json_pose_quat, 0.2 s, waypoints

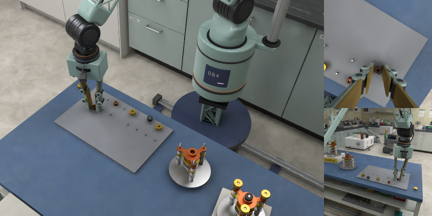R 693 -379 897, -1 0 -100, 11 -99 0, 26. Base. Camera 1555 172 1939, -65 -21 -73, -34 94 4
{"arm": {"position": [0.693, -0.379, 0.897], "rotation": [0.002, -0.998, -0.057, 0.004], "gripper": 0.026}, "base": [0.000, 0.000, 0.000]}

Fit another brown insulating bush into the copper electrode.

{"arm": {"position": [0.693, -0.379, 0.894], "rotation": [0.001, -0.998, -0.057, 0.002]}}
